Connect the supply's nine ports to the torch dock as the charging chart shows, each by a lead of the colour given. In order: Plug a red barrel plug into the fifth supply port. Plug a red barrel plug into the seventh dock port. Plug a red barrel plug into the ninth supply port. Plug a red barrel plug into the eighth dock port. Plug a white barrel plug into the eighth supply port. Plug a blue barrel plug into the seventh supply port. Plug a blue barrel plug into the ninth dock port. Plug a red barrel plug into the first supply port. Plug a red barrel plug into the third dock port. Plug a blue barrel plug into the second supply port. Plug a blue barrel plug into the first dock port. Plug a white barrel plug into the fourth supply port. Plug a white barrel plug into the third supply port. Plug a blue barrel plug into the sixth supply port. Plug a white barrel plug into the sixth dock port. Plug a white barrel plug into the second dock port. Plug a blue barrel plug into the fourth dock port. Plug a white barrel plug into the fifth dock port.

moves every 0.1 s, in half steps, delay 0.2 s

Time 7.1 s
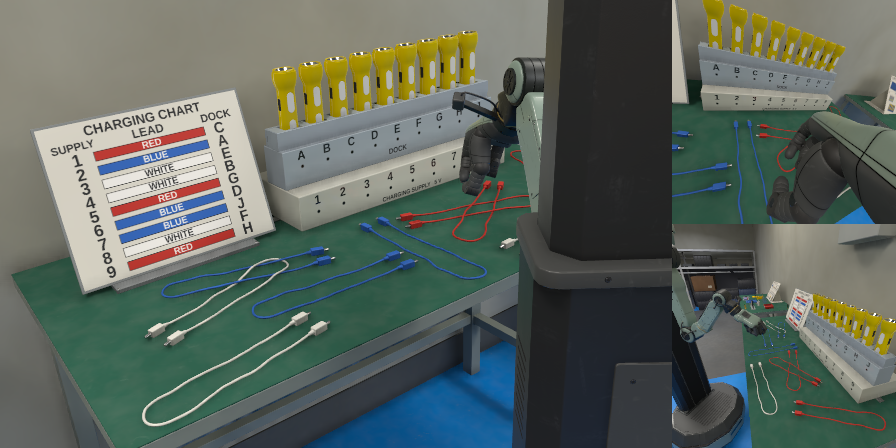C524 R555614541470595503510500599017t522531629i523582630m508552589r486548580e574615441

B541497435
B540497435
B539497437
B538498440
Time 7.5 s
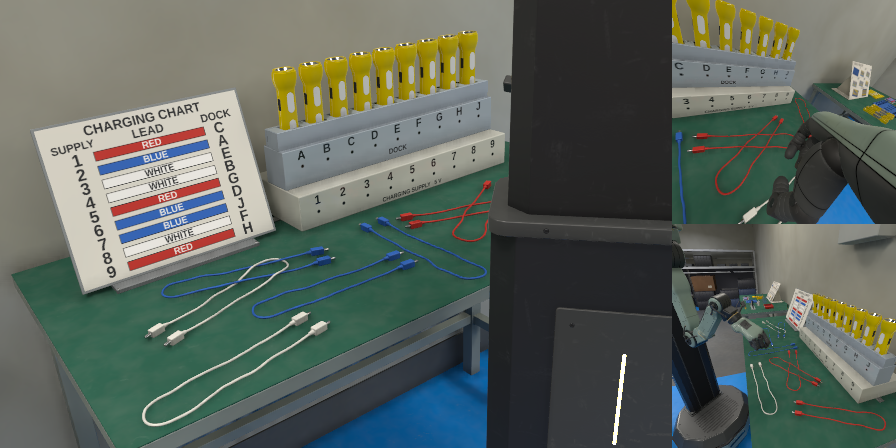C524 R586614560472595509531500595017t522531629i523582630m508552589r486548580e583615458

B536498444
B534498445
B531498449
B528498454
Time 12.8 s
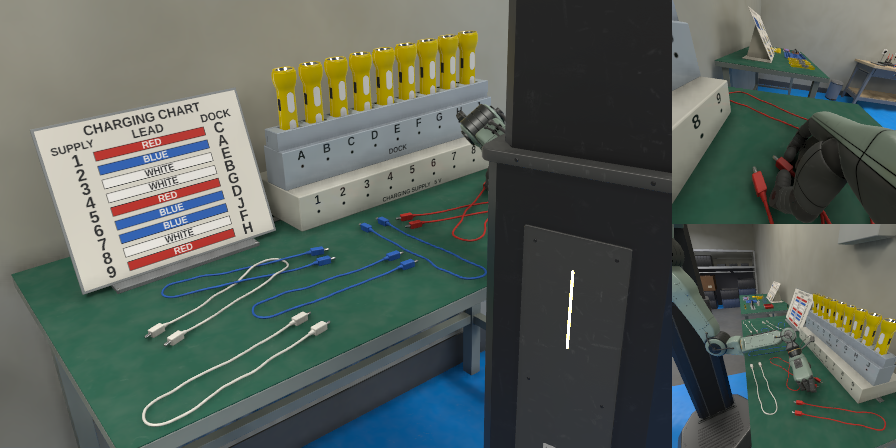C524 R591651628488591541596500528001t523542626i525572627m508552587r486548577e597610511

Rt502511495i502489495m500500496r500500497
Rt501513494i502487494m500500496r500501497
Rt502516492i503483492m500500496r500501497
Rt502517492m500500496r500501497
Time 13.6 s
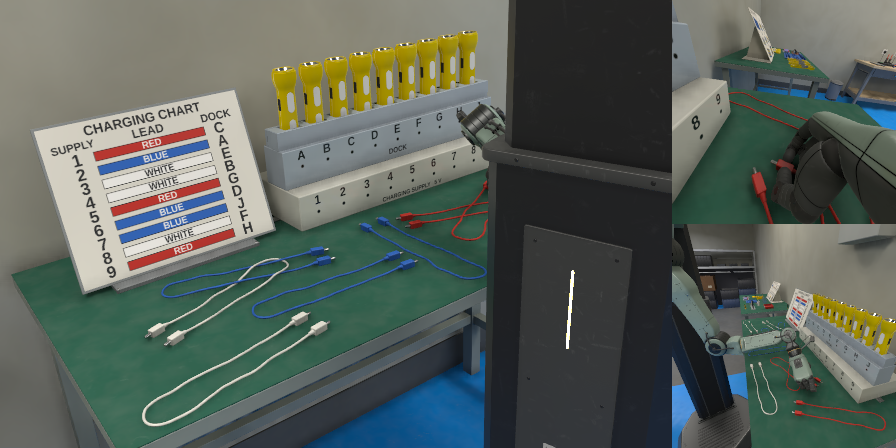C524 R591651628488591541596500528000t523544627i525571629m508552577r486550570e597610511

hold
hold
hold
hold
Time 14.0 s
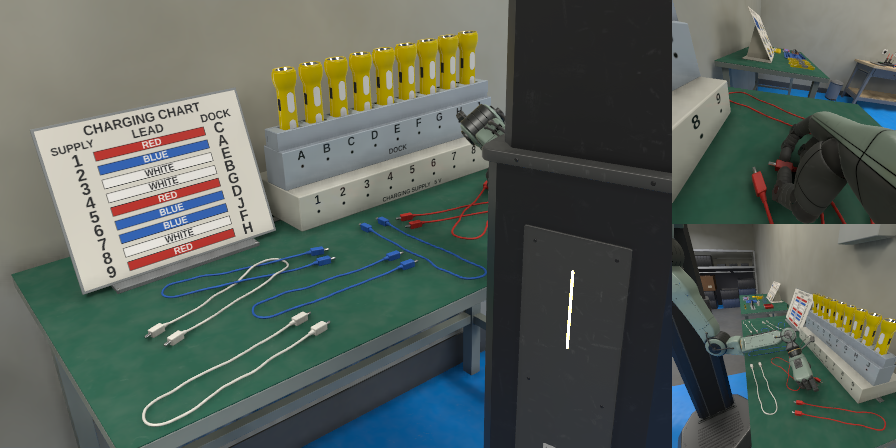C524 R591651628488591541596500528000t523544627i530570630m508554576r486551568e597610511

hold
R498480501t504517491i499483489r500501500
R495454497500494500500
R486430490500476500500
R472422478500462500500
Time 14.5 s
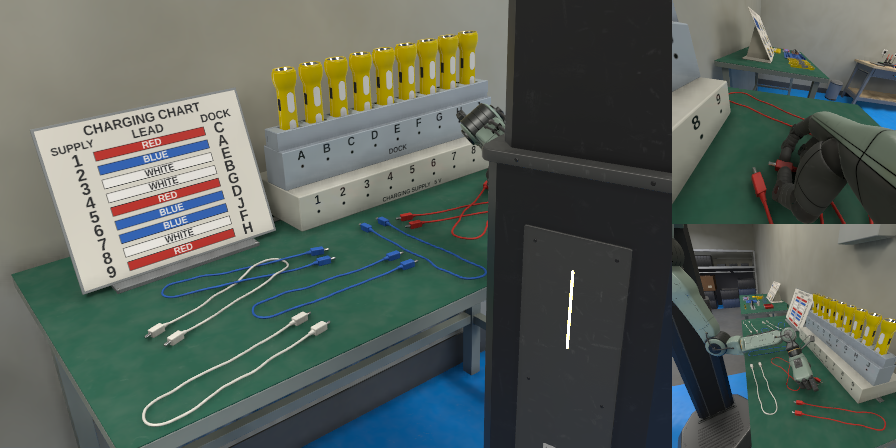C524 R590649628488591541596500528000t522544627i528570630m508554576r486551568e596610511

R445436461500470500500
R420462448500486500500
R403490447500494500500
R396516452498498501500
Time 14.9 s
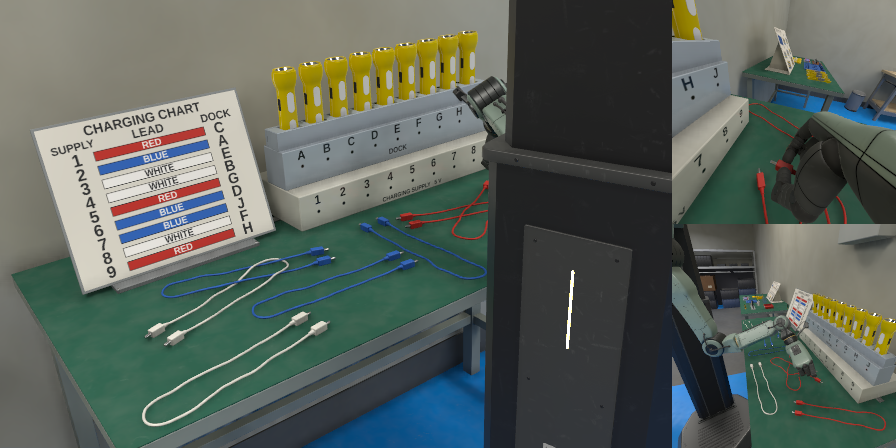C524 R583634622480591537588500547000t523543628i524571630m508554576r486551568e597611506

R397532466
R400540484
R416540506
R435534525
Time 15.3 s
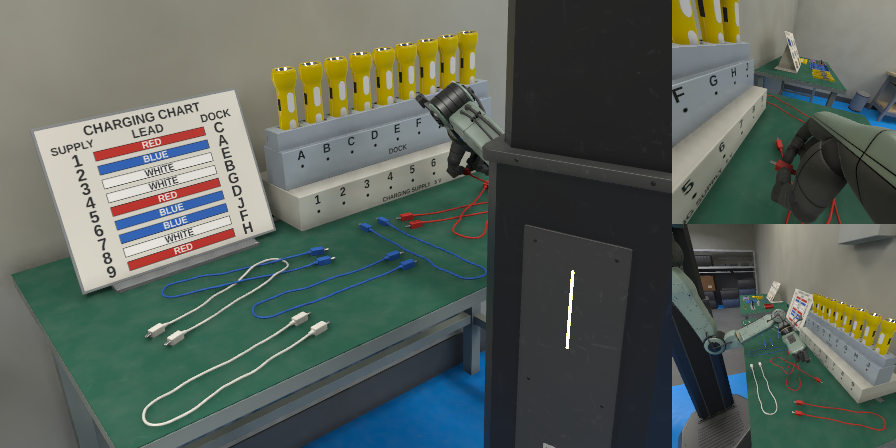C524 R561635613480591537587499549000t523543628i524571630m508554576r486551568e592612503

R457524529
R475514525
R490506514
hold
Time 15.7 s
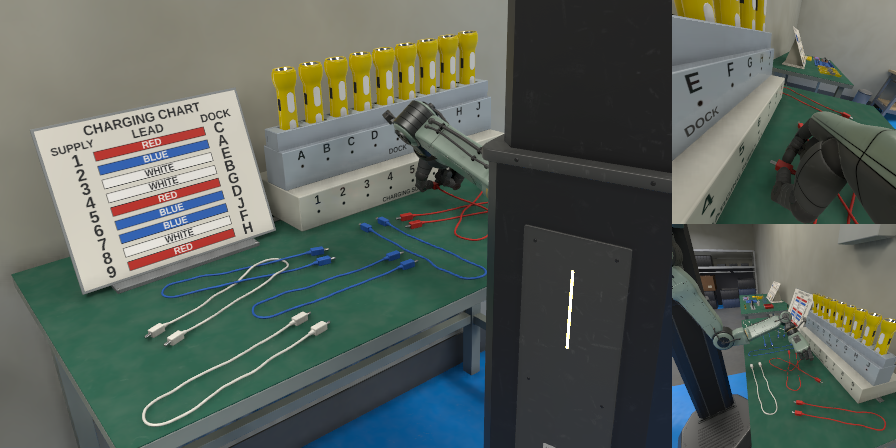C524 R546643616480591537587499549000t523543628i524571630m508554576r486551568e584608509

hold
R492498507500480500500
R484496516497464499500
R487496517497474499500
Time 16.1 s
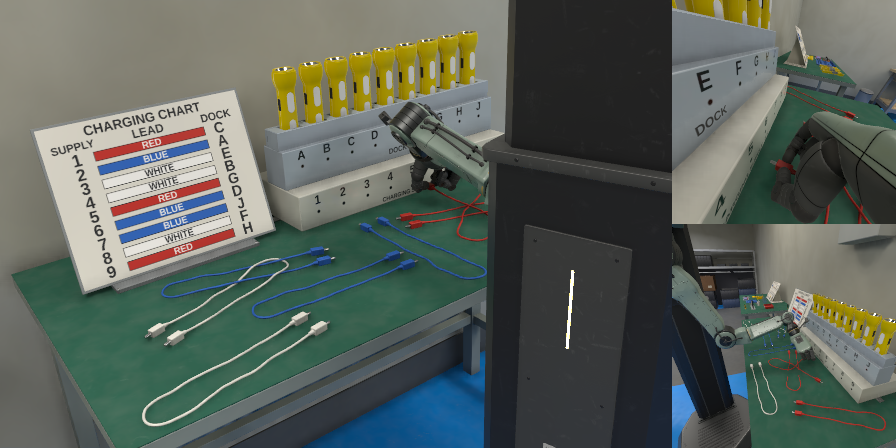C524 R545644618479591537587500549000t523543628i524571630m508554576r486551568e583608511

R489498516
R491500511
R494500508
R496500506
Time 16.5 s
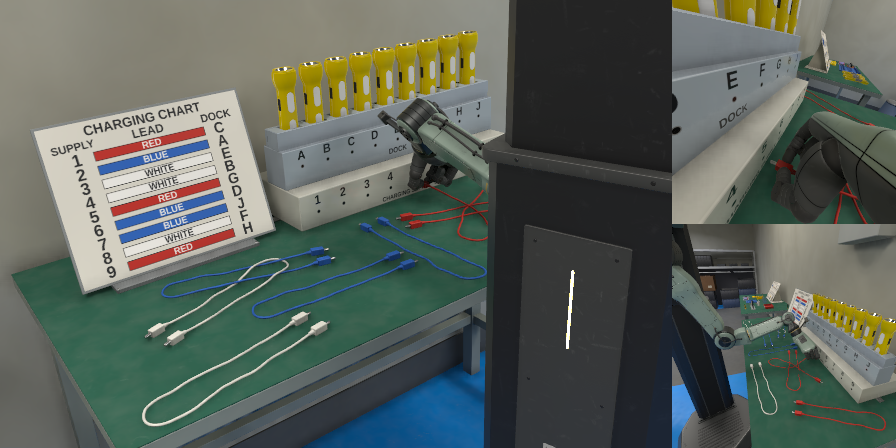C524 R542643621474592531577500564000t523543628i524571630m508554576r486551568e584608512

R497498505
R497500505
R496500506
R496500506
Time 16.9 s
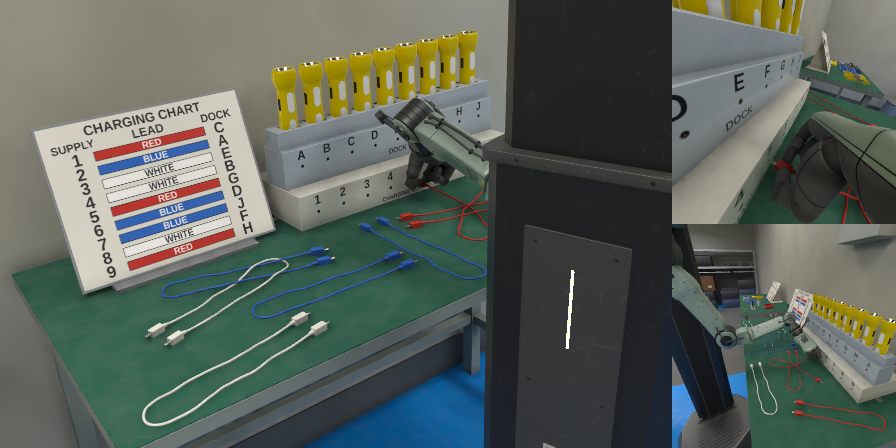C524 R540643623474591531577500564000t523543628i524571630m508554576r486551568e583607513

R496498506
hold
R496498506
hold
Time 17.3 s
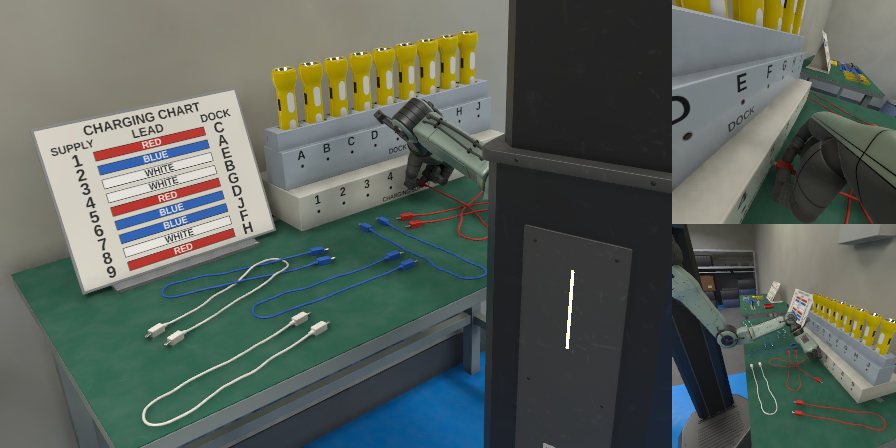C524 R540643623474591531577500564000t523543628i524571630m508554576r486551568e583606514

hold
R498498501
R503498495
R505502496
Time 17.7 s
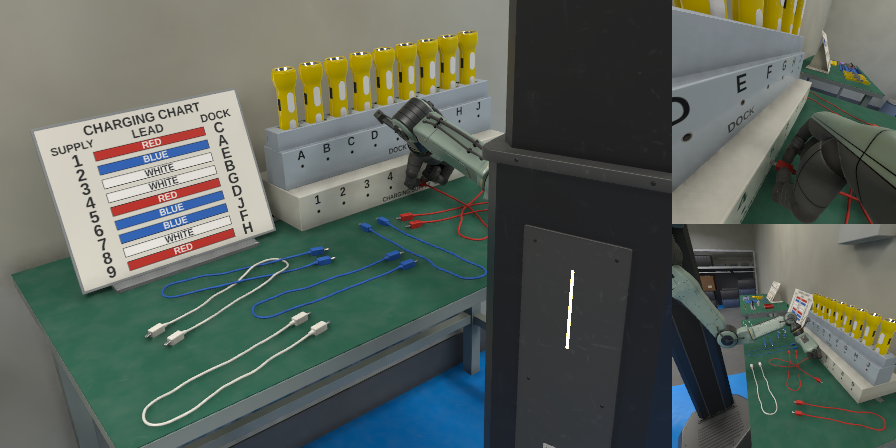C524 R540643624474591531577500564000t523543628i524571630m508554576r486551568e583606514

R506504498
hold
R501500502
R497500505
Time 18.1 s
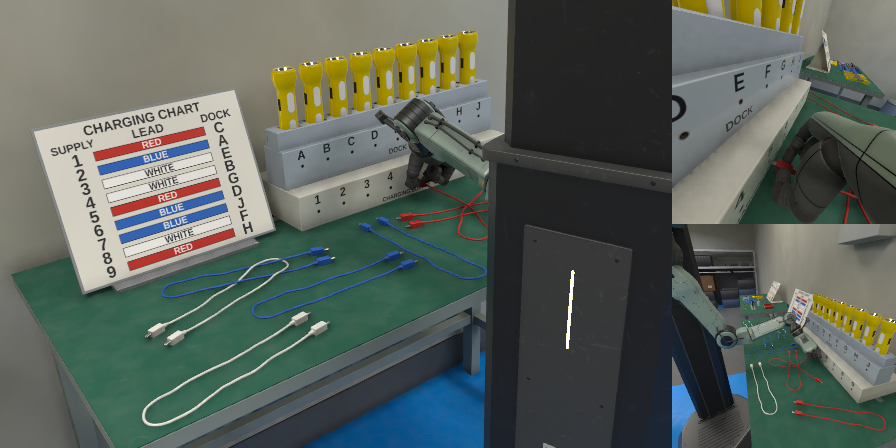C524 R541644623474591531577500564000t523543628i524571630m508554576r486551568e583607513

R496500506
R496498506
R494498506t502518491i504482488
hold
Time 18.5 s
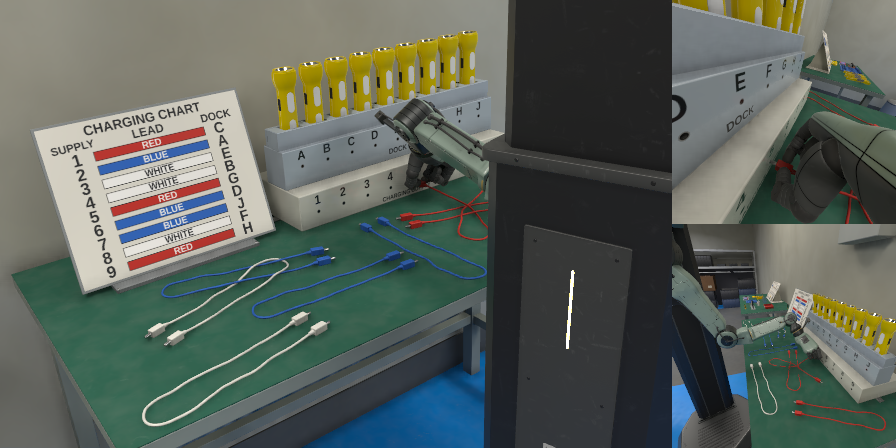C524 R540644624474591531577500564000t523543628i524571630m508554576r486551568e583607514

R494498506
hold
hold
hold
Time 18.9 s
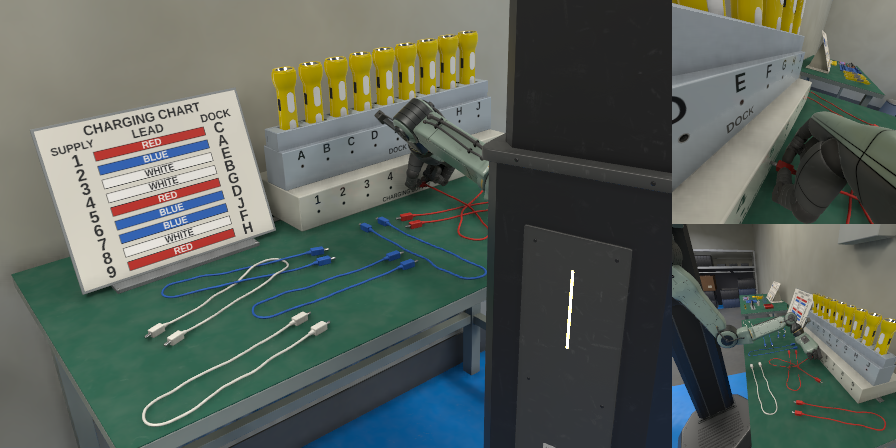C524 R541644624474591531577500564000t522543628i524571630m508554576r486551568e583606514

hold
hold
hold
hold
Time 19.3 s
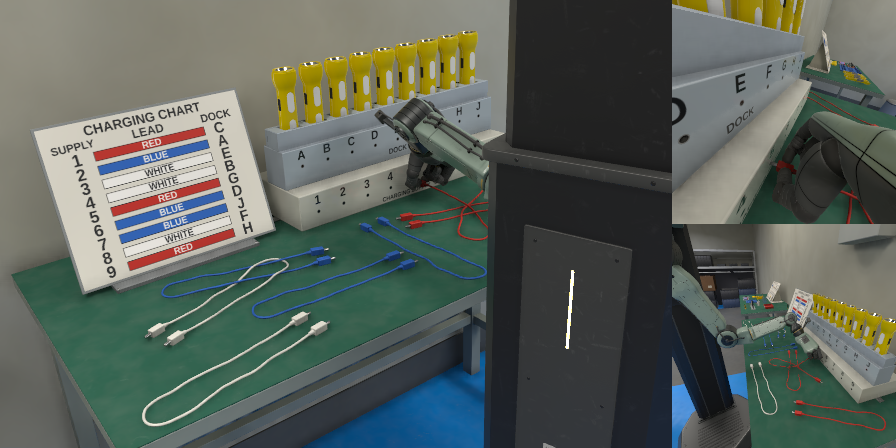C524 R540644624474591531577500564000t521544628i524571630m508554576r486551568e583606514

R499500496
R505500490
R505500490
hold
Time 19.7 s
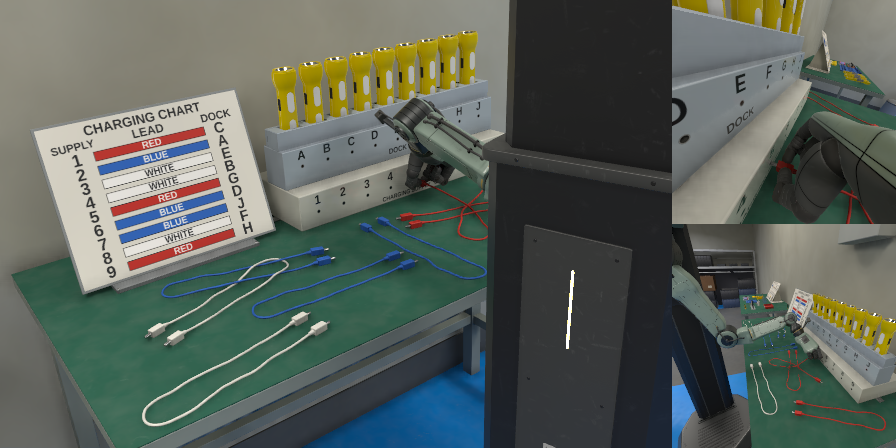C524 R540644624474591531577500564000t521544628i525571630m508554576r486551568e583607514

hold
hold
R497498499503514501500
R493494498505526503500
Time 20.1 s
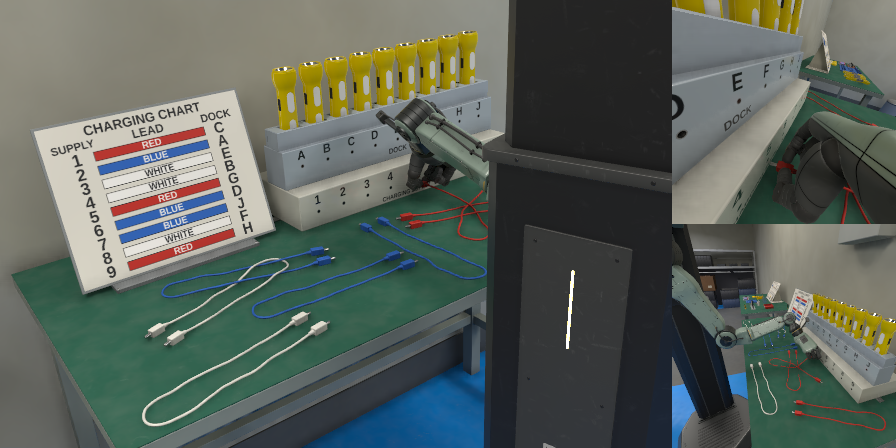C524 R541643623474591531577500564000t521544628i525571630m508554576r486551568e584607513

R492494501503520501500
R495498504
R497500505t505517491
R497498505
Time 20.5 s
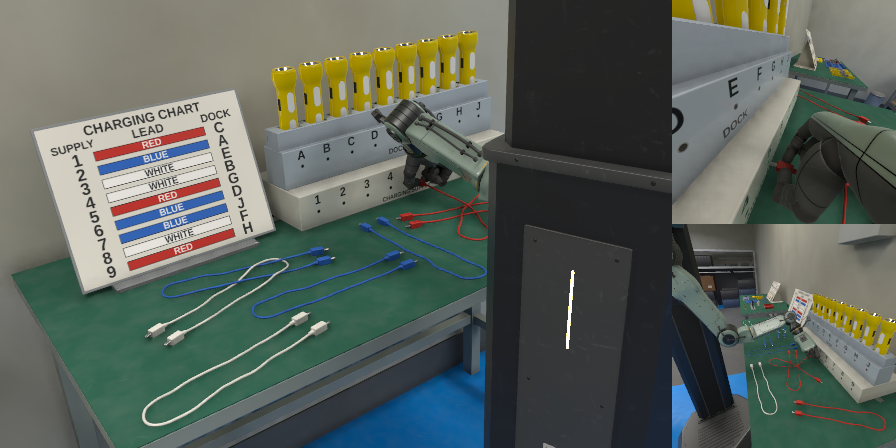C524 R540643623477590536584500554000t521544628i525571630m508554576r486551568e581606514

R496498506
R496500506
R496500506
hold
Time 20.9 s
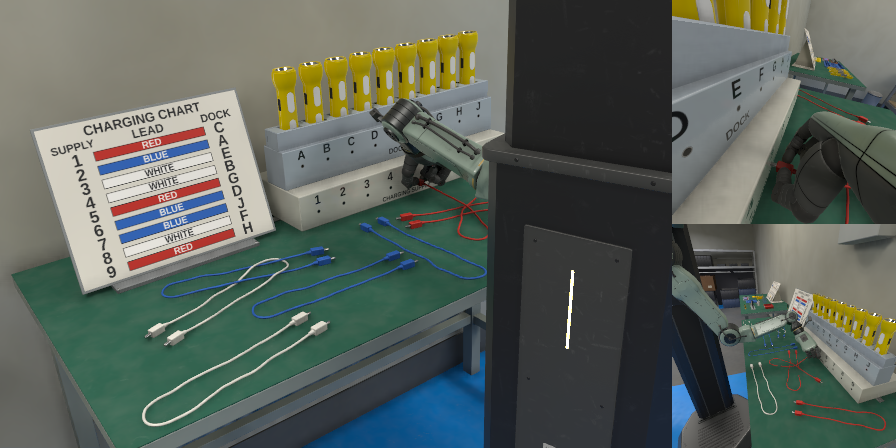C524 R539643624478591536585500553000t523543628i525570630m508554576r486551568e580605515

hold
hold
hold
R495502504508506506500
R494504506514512510500
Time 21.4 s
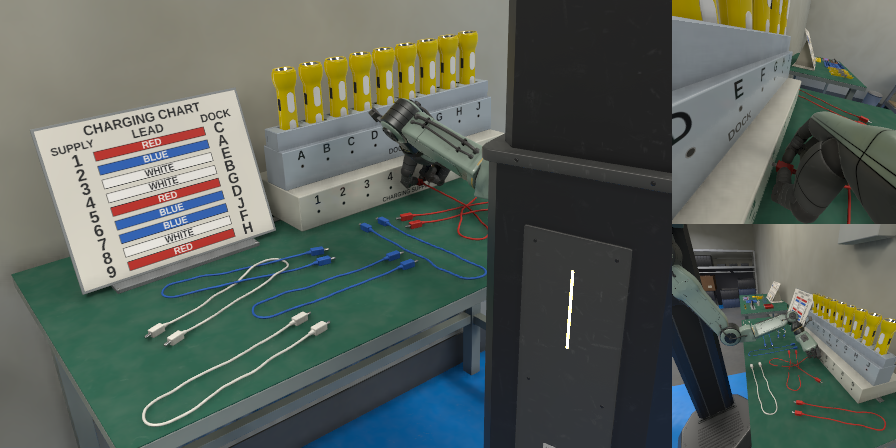C524 R539643624478590536585500553000t523543628i525570630m508554576r486551568e579605516

R492502509510508505500
R491498511
R490498514
R488500514501500502500
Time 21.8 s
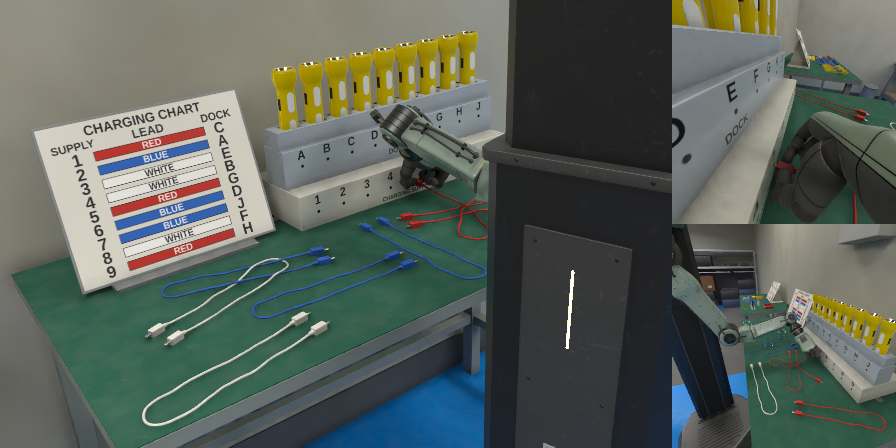C524 R539643625476587543588500548000t522543628i525571630m508554576r486551568e580605515

R488498514
R489496512
R489498512
R492502509
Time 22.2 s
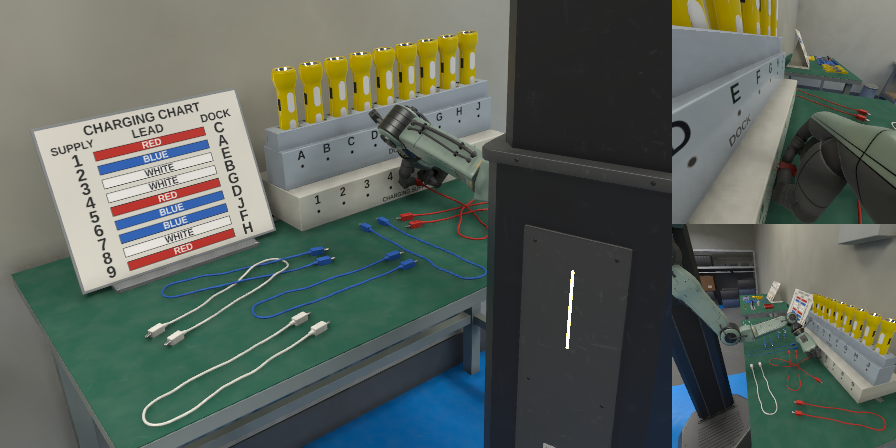C524 R538643626476587544588500548000t521543628i524571630m508554576r486551568e579604516

R497500499
R501500491
R503500491
hold
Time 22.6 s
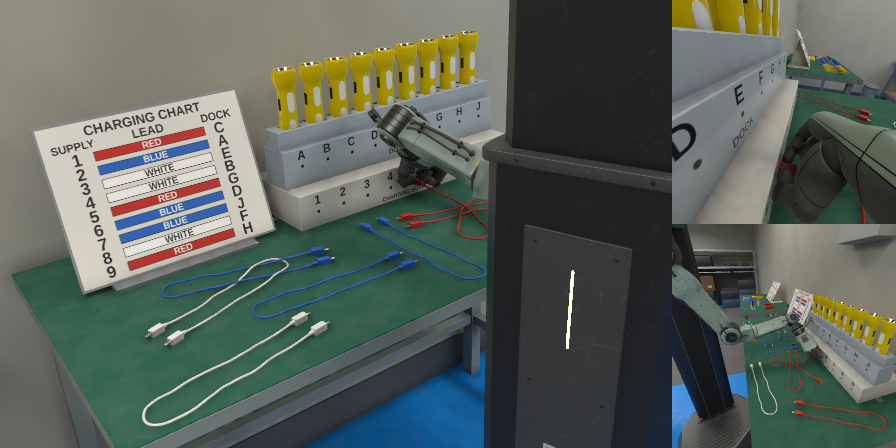C524 R537643627476587544588500548000t522544628i525571630m508554576r486551568e579604516

hold
R501498497t502513493i502486491
R500498500t501505498i501495497
Rt501500500i501500500
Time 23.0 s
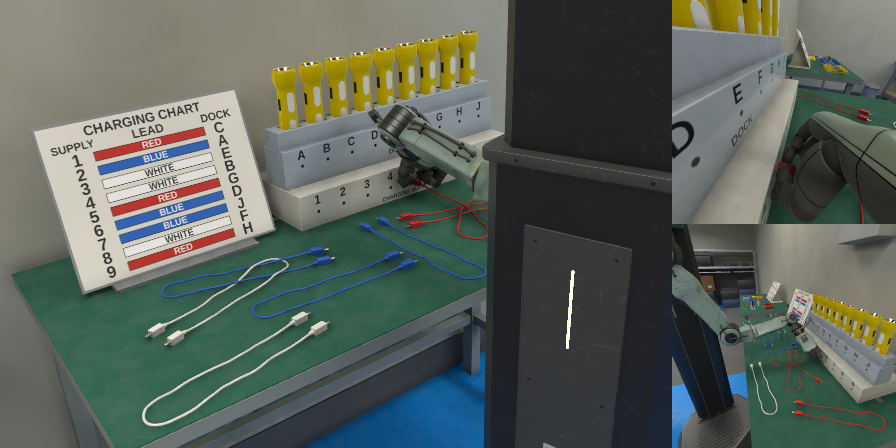C524 R538643626476587544588500548000t523543628i525570630m508554576r486551568e579605515

Rt500499500i500501500
Ri500501500
R501496497
R508478491t500498500i500501500
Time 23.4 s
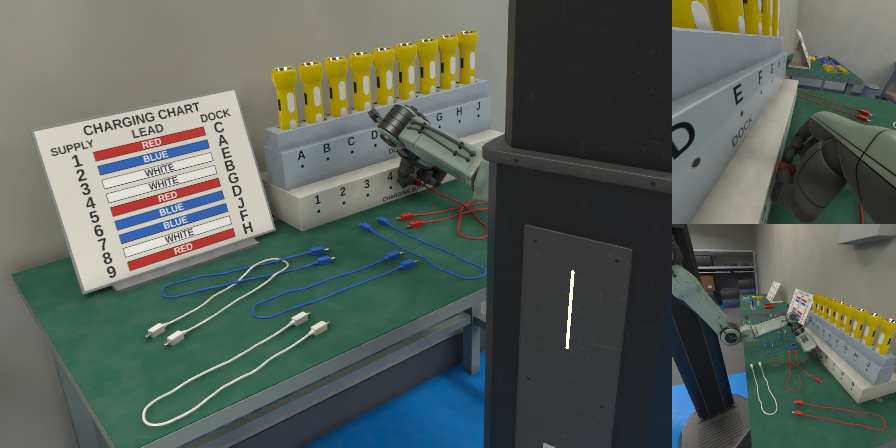C524 R538643626476587544588500548002t523542629i525572630m508554576r486551568e579605516

R515454482500502500500t501493500i500505500m500500501r500499501
R531428473500510500500t500492500i499506500m500499506r500498506
R550414471497522499500m500498509r500497508
R578432481495540497500m500498509r500498508
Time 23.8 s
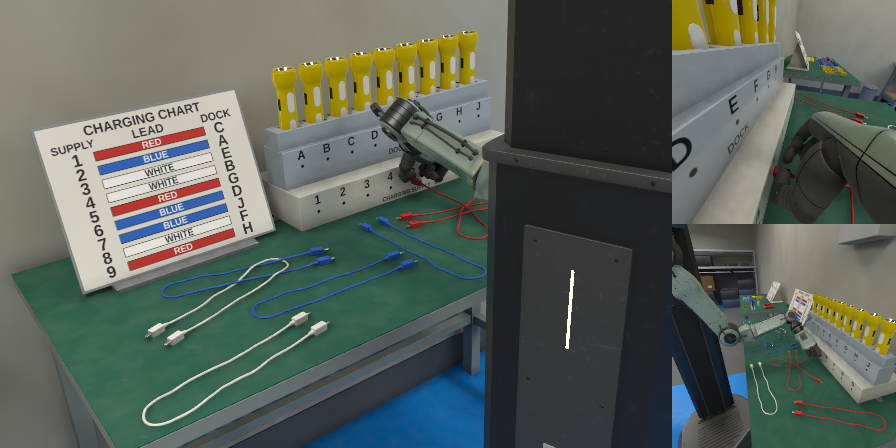C524 R539640625476587544588500548003t523541628i524572630m508554576r486551568e580605514

R600464497492556496500t499499500m500500507r500499506
R604512517491564497500m500500505r500500504
R597552527491564499500
R576570526493554498500m500500502
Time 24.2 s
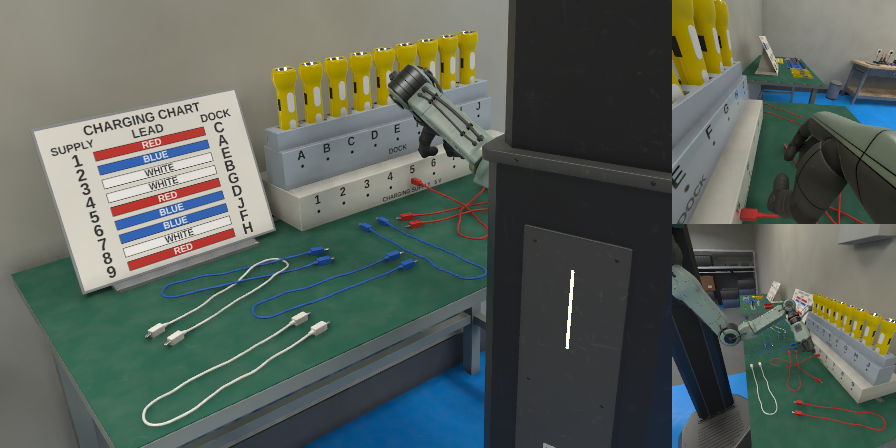C524 R556624620489588546598501521012t523534628i523578630m508552586r486548577e580604517

R550570519496540499500r500500501
R528556510497522499500
R513540502497510499500
R504522501
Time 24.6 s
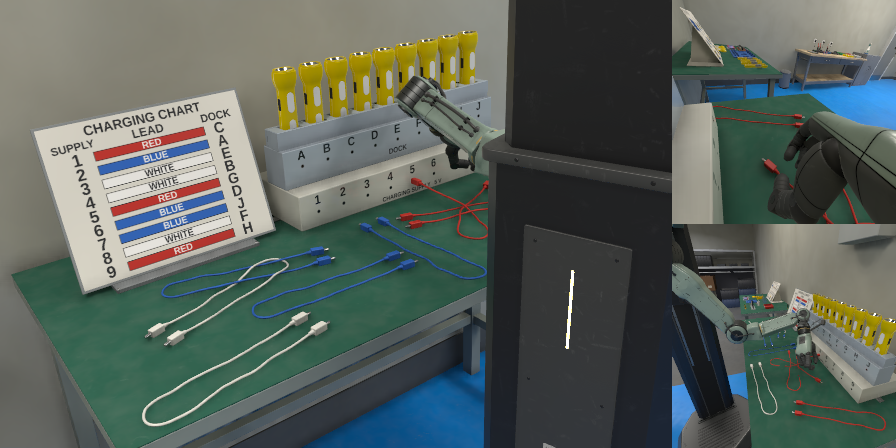C524 R573638625508590542598501481012t522534628i523578630m508552589r486548579e580599528

hold
hold
hold
R506502506
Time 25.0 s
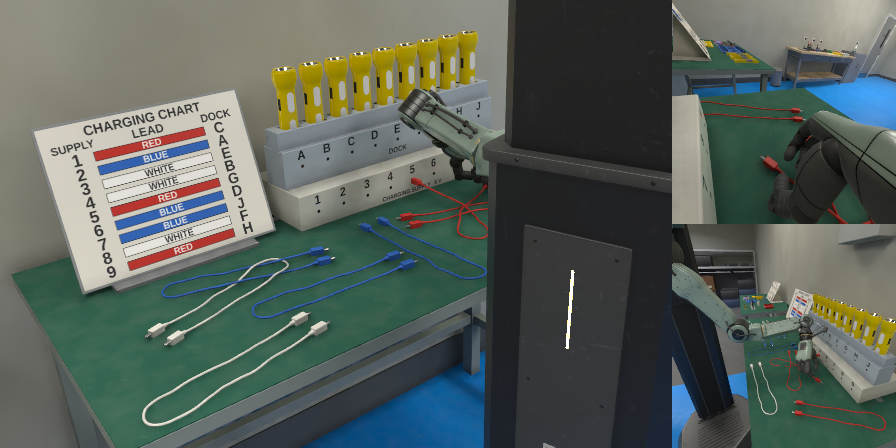C524 R575643626510591541597500477012t522534628i523578630m508552589r486548580e580598530

R515508514
R521518520
R522526522
R513528515501504502500
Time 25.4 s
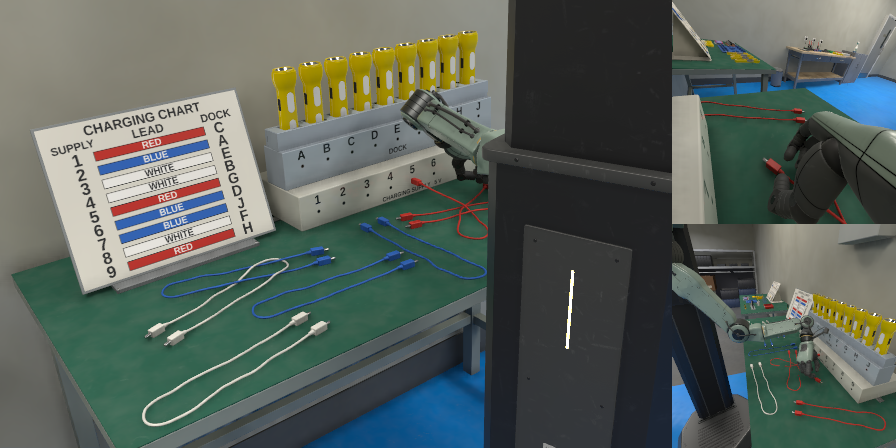C524 R577645628510591541597500477012t522534628i523578630m508552589r486548580e580597531

R506526504501508502500
R502516499
hold
R500500500
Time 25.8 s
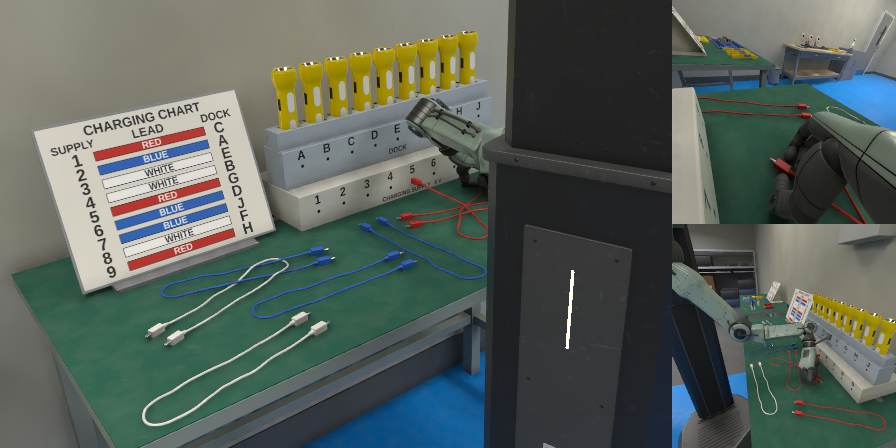C524 R580651631511591541596500473012t522534628i523578630m508552589r486548580e581595534

Rt500501500i500499500
Rt500504500i501496500
Ri500496500
Rt500504500i500496500
Ri500496500
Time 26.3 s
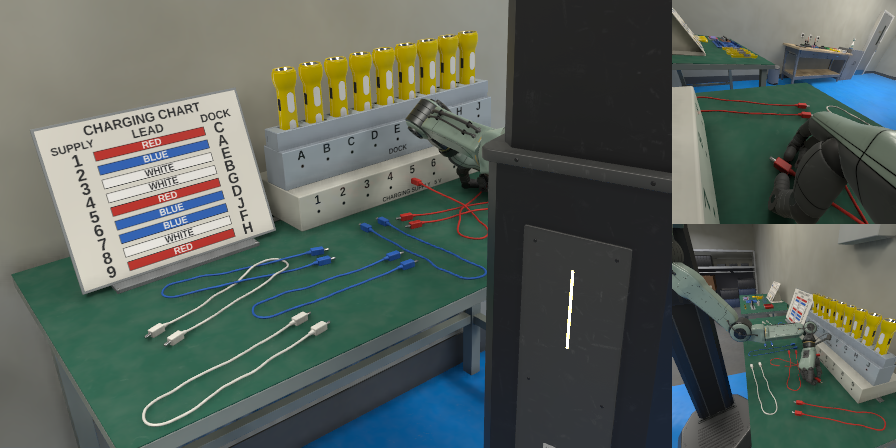C524 R580651631511591541596501473010t523536628i524576630m508552589r486548580e580595534

Rt500502500i501496500
Rt500502500i501495500
Rt499502500i500495500
Rt500498500i499500500
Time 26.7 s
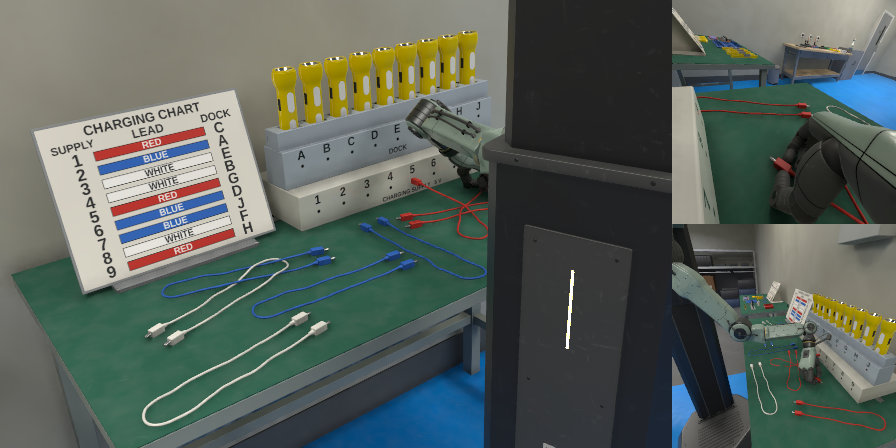C524 R580651631511591541596501473004t523539628i524572630m508552589r486548580e580595534

Rt500506497i501494496m500500498r500500498
Rt502514493i503488492m500500496r500500496
Rt502517492i503485491
Rt502511495i502490495m500500496r500500496
